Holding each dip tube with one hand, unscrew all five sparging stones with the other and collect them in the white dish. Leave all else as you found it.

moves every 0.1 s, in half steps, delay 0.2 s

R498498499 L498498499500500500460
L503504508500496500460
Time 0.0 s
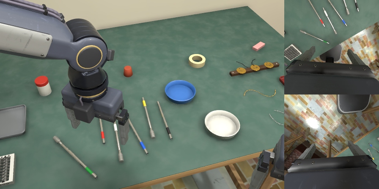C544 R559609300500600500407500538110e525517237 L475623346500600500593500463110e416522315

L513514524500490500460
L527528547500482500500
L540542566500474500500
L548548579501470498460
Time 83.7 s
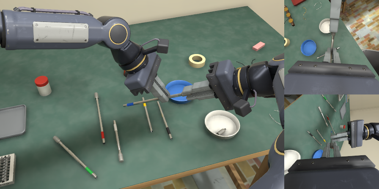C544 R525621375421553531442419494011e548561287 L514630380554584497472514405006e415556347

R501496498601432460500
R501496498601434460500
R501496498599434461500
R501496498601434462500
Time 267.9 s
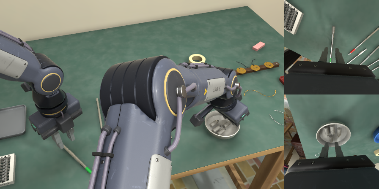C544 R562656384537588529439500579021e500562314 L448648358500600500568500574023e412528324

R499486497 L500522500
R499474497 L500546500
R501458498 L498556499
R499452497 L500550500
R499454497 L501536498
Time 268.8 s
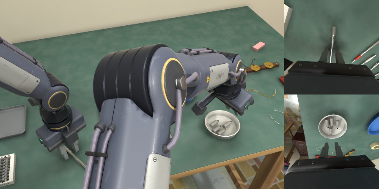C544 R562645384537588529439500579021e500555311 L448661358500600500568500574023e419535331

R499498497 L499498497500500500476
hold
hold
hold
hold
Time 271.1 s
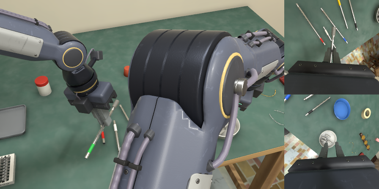C544 R552629377488592537548472583024e513543300 L478639368527596499584476452006e404540339

R472454479473574580500 L569482522526574481500
R468456479465572578500 L567482522530572483500
R464460482458568578500 L565482521532570482500
R456466487449564578500 L567480522533570480500
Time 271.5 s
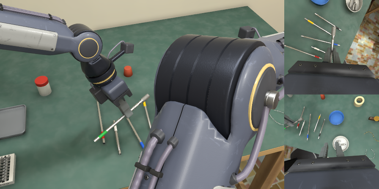C544 R547620373459583538586522545024e520544297 L492635373538592497545479413006e405549345

R450478493446558576500 L565482521533566480500
R452494500445550569500 L557486519532558484500
R459504503446542561500 L550486516530550487500
R467508505454532547500 L539488511525538489500
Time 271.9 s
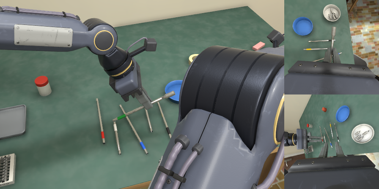C544 R538614371434566535568573491024e525549298 L506632377549587497497498400006e409558350

R477506503465522533500 L526490505517526492500
R487502501481510518500 L512494503509514495500
R494500499e500516511
Le498512505
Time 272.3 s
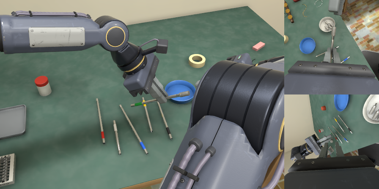C544 R532616372422554532538581456024e528555301 L513630380554584497473514405006e412563351

hold
hold
R480512506497504501500
R464524512492506503500
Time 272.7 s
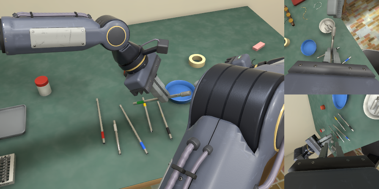C544 R532616373421553531537581455024e527556301 L513630380554584497472515405006e411564352

R458526514491506505500
R472518509495504502500
R483508503497502501500
hold
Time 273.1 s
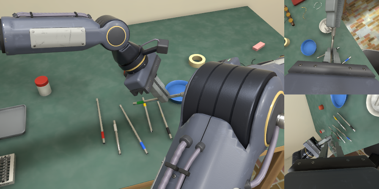C544 R526621375421553532533580450024e524556303 L514630380554584497472515405006e411564352

hold
R499498497500500500476
hold
hold
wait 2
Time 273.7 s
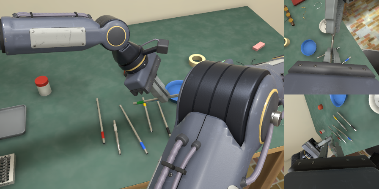C544 R525621375421553532533580449024e524556304 L514630380554584497472515405006e411564352

hold
hold
hold
R499498497541474483500
R499498497578448467500
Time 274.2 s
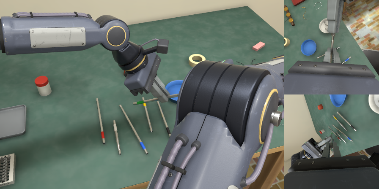C544 R525621375421553532533580449011e524556304 L514630380554584497472515405006e411564352

R499496497600434459500
R500496500599432461500e510506498
R500498500601430460500
R499498497601432460500
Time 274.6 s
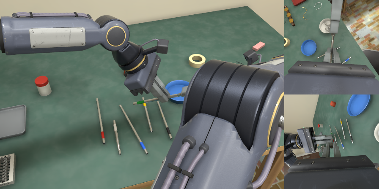C544 R525621375422553531561577520011e525555302 L514630380554584497472515405006e411564352

R499498497601434460500
R499496497601432460500e509504495
R501496498601432460500
R501496498599434461500
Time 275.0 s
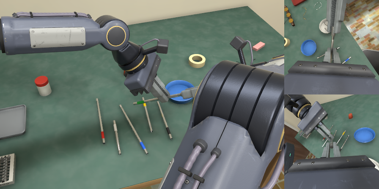C544 R525621375422553531548520586011e528555301 L514630380554584497472515405006e411564352

R501496498601432460500
R501498498599434461500
R501498498599434461500e511504496
R501496498601434460500
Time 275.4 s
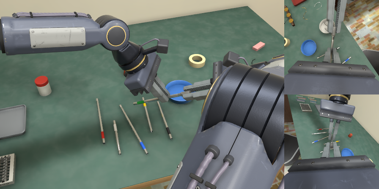C544 R525621375421553531499448586011e530555299 L514630380554584497472515405006e411564352

R501496498601434460500
R501496498601432460500
R501496498601432460500
R501496498599434461500
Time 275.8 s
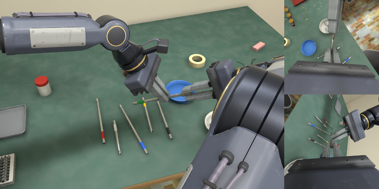C544 R525621375421553531451415520011e533555297 L514630380554584497472515405006e411564352

R501496498601434460500e511504494
R501496498601434460500
R501496498601432460500
R501496498599434461500
